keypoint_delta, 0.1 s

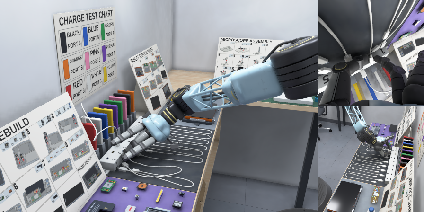R -101 541 942, -73 64 -22, -20 -51 -84, 15, tips 0 -20 176, 30 125 157, 0 19 178, -30 125 157. Base. Camera 574, 0 36 93, 100 -1 0

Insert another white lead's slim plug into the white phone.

R498501500497491487504507512t500504500i500500500m500496500r500500500 B500500500
